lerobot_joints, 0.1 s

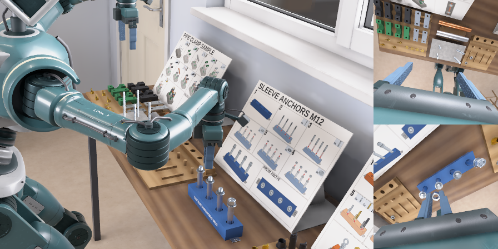R joints 79 61 -76 103 -94 95 -120, 450 -309 902, -1 1 -100, -32 -95 0, 18. L joints 116 55 -87 106 -69 108 -125, 402 253 1089, 0 0 -100, 0 -100 0, 110. Torso joints 336. Base. Camera -84 -1330 1547, 38 82 -42, 92 -40 4
{"right_j1.pos": 78.9, "right_j2.pos": 61.3, "right_j3.pos": -76.2, "right_j4.pos": 103.3, "right_j5.pos": -93.6, "right_j6.pos": 95.4, "right_j7.pos": -120.3, "right_grip.pos": 16, "left_j1.pos": 115.5, "left_j2.pos": 55.4, "left_j3.pos": -87.0, "left_j4.pos": 106.2, "left_j5.pos": -68.6, "left_j6.pos": 108.4, "left_j7.pos": -125.2, "left_grip.pos": 100, "t1.pos": 335.9, "forward.pos": 0.0, "left.pos": 0.0, "turn_left.pos": 0.0}

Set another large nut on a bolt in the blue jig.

{"right_j1.pos": 78.2, "right_j2.pos": 64.7, "right_j3.pos": -76.1, "right_j4.pos": 97.8, "right_j5.pos": -94.1, "right_j6.pos": 94.3, "right_j7.pos": -147.1, "right_grip.pos": 0, "left_j1.pos": 115.5, "left_j2.pos": 55.4, "left_j3.pos": -87.0, "left_j4.pos": 106.2, "left_j5.pos": -68.6, "left_j6.pos": 108.4, "left_j7.pos": -125.2, "left_grip.pos": 100, "t1.pos": 335.9, "forward.pos": -0.1, "left.pos": -0.2, "turn_left.pos": 0.0}
